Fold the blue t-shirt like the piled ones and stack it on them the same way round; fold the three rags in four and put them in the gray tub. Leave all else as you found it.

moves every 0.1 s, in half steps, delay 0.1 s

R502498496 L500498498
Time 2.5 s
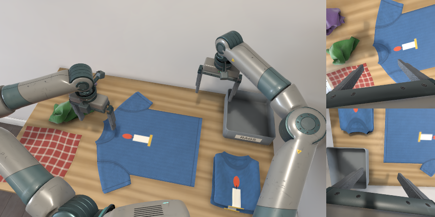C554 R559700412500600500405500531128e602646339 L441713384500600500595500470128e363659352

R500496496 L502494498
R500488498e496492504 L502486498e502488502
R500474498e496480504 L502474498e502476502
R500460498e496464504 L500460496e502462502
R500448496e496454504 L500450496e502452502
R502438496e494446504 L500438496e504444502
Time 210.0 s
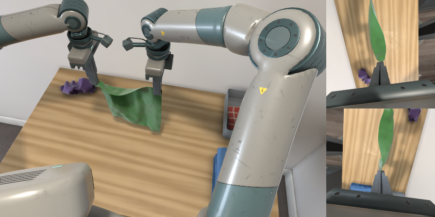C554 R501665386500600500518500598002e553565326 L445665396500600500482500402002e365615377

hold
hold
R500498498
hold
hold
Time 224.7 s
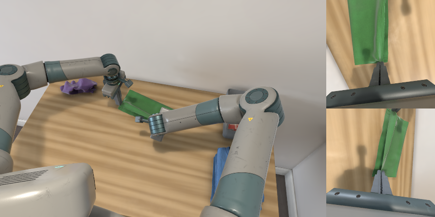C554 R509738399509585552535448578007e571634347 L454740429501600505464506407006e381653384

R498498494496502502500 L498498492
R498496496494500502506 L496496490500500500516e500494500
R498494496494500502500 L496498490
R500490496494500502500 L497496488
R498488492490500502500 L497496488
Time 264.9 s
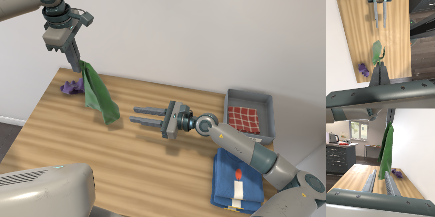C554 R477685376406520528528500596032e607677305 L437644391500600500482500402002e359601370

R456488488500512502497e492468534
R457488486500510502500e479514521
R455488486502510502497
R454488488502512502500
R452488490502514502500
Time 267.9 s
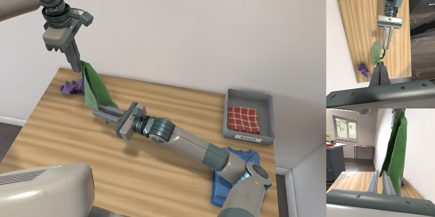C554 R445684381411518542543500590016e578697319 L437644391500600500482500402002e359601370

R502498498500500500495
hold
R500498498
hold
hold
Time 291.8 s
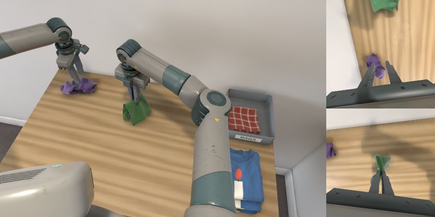C554 R477710412500600501590500457008e541649355 L414707438501600507482507402039e354627373

R530466497502496500500
R544470498502496500500
R558472497504496500500
R566472497504496498500
R574476495504494498500
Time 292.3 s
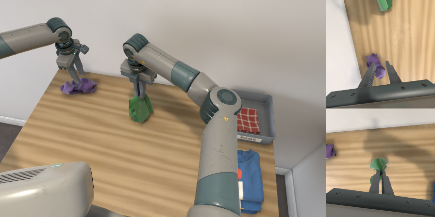C554 R484704412500600503592501460008e547645355 L414707439502600507482507402039e354627373

R578480498
R578484496502494500500
R578488496502496500500
R578492496502494498500
R578496498502494498500
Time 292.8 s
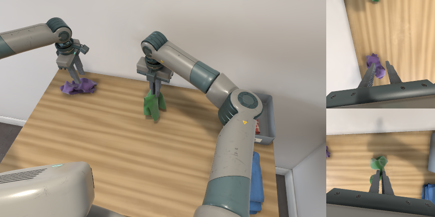C554 R500700412501600505593501463008e560643351 L414707438502600507482507402039e353627373

R578498498502492498500
R578500498502492498500
R580500496502492498500
R584500496502492500500
R586500498502492500500
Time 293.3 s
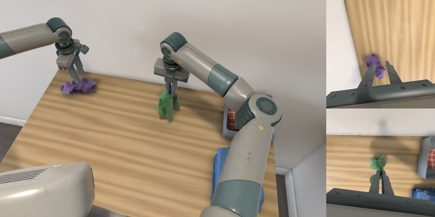C554 R516700413502600506595500468008e572642346 L414707438502600507482507402039e353627373

R588502498502492500500
R590504498502492498500
R594506496502492498500
R598506496502492498500
R600508497504492498500
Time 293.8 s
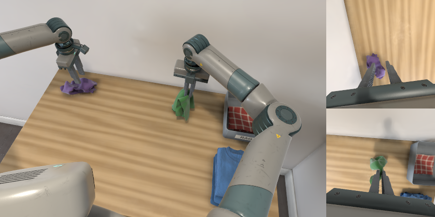C554 R535701413502600508597500474008e583643340 L414707438502600507482507402039e353627373

R602508499504492498500
R602510499502492498500
R606514499502492498500
R602516499502492498500
R574512497
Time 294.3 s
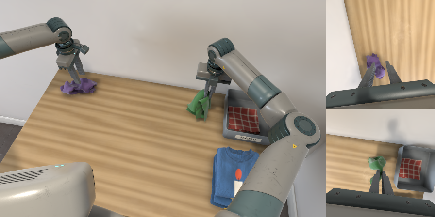C554 R556704414502600509598500480008e593643332 L414707438502600507482507402039e353627373

hold
hold
hold
hold
hold
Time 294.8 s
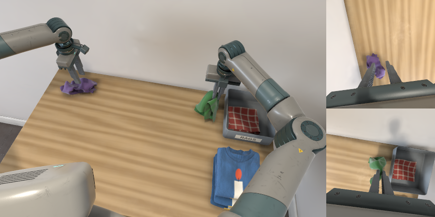C554 R563705414503599510598499482008e597644329 L414707438501600507482507402039e353627373

hold
hold
hold
L500498498
hold
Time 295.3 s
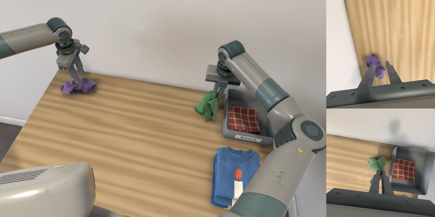C554 R563705414503599510598499482008e597644329 L414707438501600507482507402039e353627373

hold
hold
R500498496500500502500
hold
hold
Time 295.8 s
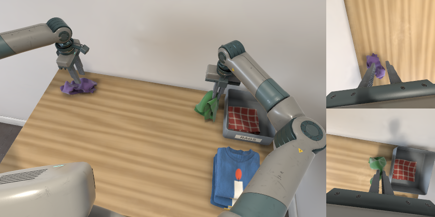C554 R563705414502599510598500482008e597644329 L414707439501600507482507402039e353627373

hold
hold
hold
R496470498500496500500 L507490486496500490500
R492442498500492500500 L511482474493500480500
R486420497500488498500 L516476465491498472500
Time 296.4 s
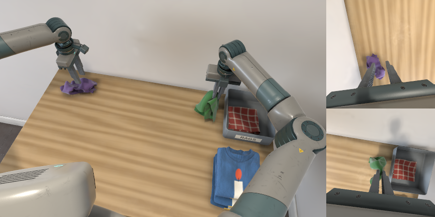C554 R563704414502600510598500483008e597644329 L415706438504600506482507402039e353627373

R480416495498488498500 L518474461491498468500
R476418495498488498500 L522476461492498466500
R474420495498488500500 L524478461492498466500
R472422495498488500500 L526480461489500467500
R470424493498486500500 L526482459489500467500e471514479
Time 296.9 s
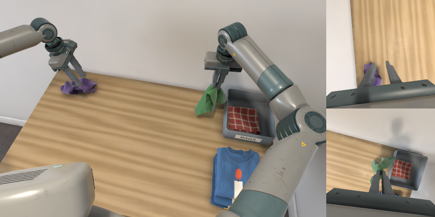C554 R559687413502600509600499491008e595635331 L419702430527596501485505401039e344630367

R466426488498478500500 L528482459489500467500
R461428484496470498500 L530486457489498467503
R451426478496462498500 L532490457492500466500
R443426471496458498500e480440509 L534492455492502466500
R436424465496458500500e482430503 L536492456492502464500
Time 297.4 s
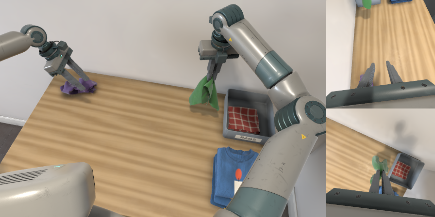C554 R550672411502600507599498511008e591627334 L425699422549587495486502401042e337633362

R432426459496458500500e480418501 L540490454492502464500
R426430457496458500500e476426503 L542490454492502464500
R424434455496458498500e472426503 L544490454494504464503
R424440455496458500500e470436505 L544490454494504464500
R424444455496458500500 L546490454494504464500
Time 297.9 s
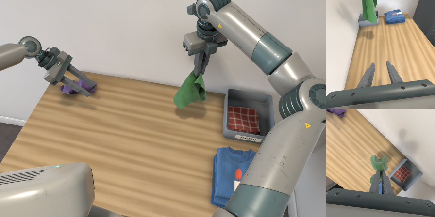C554 R535657402501600506591497540008e587611334 L433698413569572489484501401045e332639356

R426452457496458500500e466452508 L546488454492502466500
R430462461496458498500e466454506 L546488456492502466500
R434470463496458500500 L546488458492502466500
R435476467496456500500 L546490460494500466500
R439478469498454500500 L546492460494500466500
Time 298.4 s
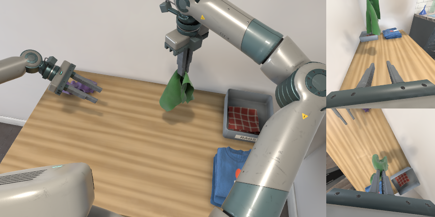C554 R520649394501600503575497566008e581600335 L443696405584551485482500402045e329646353

R441482471498452500500 L546492458494500466500
R441482471498452500500e467482513 L544494460494500466500e504558490
R441484471496452502500e465472510 L546494460493500468500e508570490
R441486471496452502500e463474510 L546496460493500468500e511578486
R443488473498452500500 L546496462493500468500e515582485
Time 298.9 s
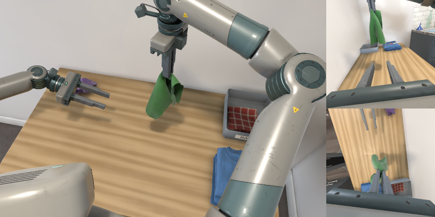C554 R508645389500600501548499588008e575596337 L452695397594529483482500402045e329656350

R443492475498452500500 L546496462494500466500e519588483
R447494478498454500500 L544496464493500468500e523586483
R463496482498468502500 L531498473495500476500e519566487
Le512538493
hold
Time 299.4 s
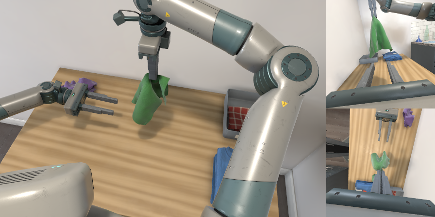C554 R497644384500600500519500598003e568594340 L460695391598508482482500402045e332673347

hold
R502498496500500500500
hold
L500498498
hold
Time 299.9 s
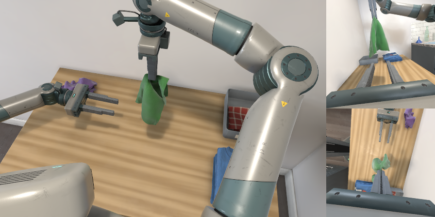C554 R497644384500600500518500598003e568594340 L461695391598507482482500402045e333674346

hold
hold
hold
hold
hold
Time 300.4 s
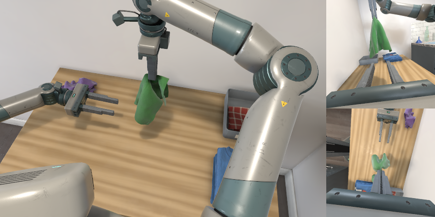C554 R497644384500600500518500598003e567594340 L461695391598507482482500402045e333674346

hold
hold
hold
hold
hold
